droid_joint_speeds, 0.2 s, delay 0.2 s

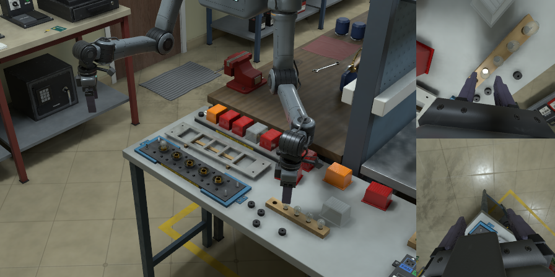R joints 20 1 -2 87 5 -107 35, 540 -246 208, 0 0 -100, -63 -78 0, 94. L joints 5 5 50 83 -38 -91 -70, 347 531 79, 0 -1 -100, 85 53 -1, 39. Torso joints 668. Base. Camera 1418 1213 1154, -59 -58 -56, -69 72 -1

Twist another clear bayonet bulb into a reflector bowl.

[0.00, 0.00, 0.00, 0.00, 0.00, 0.00, 0.00, 0.00, -0.01, 0.01, -0.02, -0.03, 0.01, 0.03, 0.01, 0.59, 0.000, 0.000, 0.000, 0.00]
